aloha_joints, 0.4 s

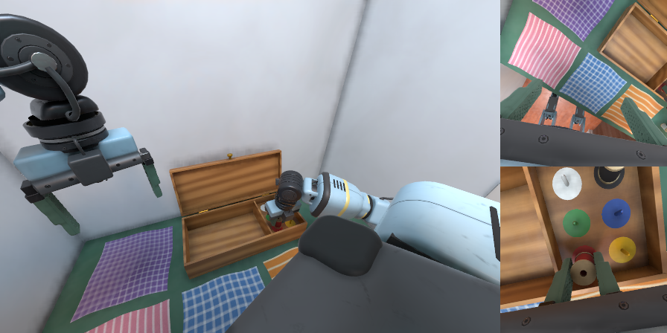R joints 16 64 -7 124 55 -92 54, 372 -419 96, 18 -8 -98, -37 -93 1, 29. L joints 137 6 -95 82 -60 93 -105, 431 -29 406, 0 0 -100, 0 -100 0, 110. Torso joints 476. Base. Head -42 33. Camera 131 -60 617, 62 -56 -55, -67 -74 0
[2.389, 0.113, -1.650, 1.428, -1.055, 1.629, -1.832, 1.00, 0.288, 1.114, -0.118, 2.167, 0.954, -1.614, 0.950, 0.26, 0.476, 0.000, 0.000, 0.000, -0.734, 0.577]

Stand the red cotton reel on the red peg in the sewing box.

[2.390, 0.113, -1.650, 1.428, -1.055, 1.629, -1.832, 1.00, 0.274, 1.100, -0.136, 2.150, 0.923, -1.588, 0.942, 0.22, 0.476, 0.000, 0.000, 0.000, -0.734, 0.578]
